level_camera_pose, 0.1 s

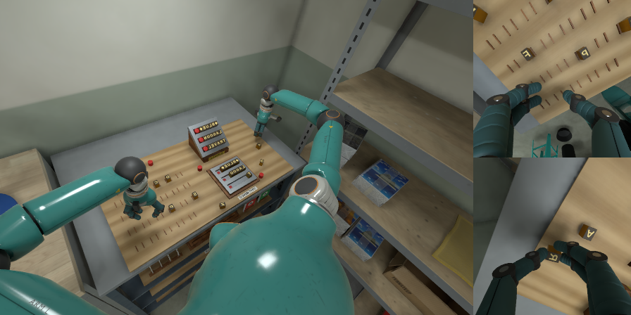R 218 748 845, 0 100 1, -32 1 -95, 12, tips 0 -15 144, 12 10 145, -12 18 147. L -202 706 341, 0 100 0, 100 0 2, 32, tips 0 25 146, 12 -24 146, -12 -24 147. Base. Camera 1657, 10 75 66, 99 -14 0
R555687461500600501468501405012t500500500i500500500m500500500 L450676335500600500600500502032t500500500i500500500m500500500 B500500500

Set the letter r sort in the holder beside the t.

R554682458500600501478501402000t500506498m500490497 Lm500501499
